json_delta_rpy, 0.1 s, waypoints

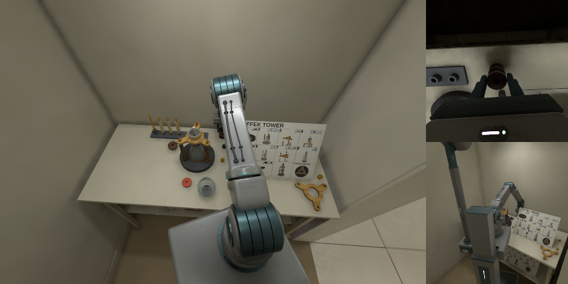R 656 -170 61, 0 0 -100, -36 -93 0, 44. Base. Head -19 52. Camera -5 125 861, 58 -21 -79, -33 -94 0

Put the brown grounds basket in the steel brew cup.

{"arm": {"position": {"x": 0.1, "y": -0.1, "z": 0.6}, "rotation": {"roll": 0.0, "pitch": 0.0, "yaw": 0.3}, "grip": 0.04}}
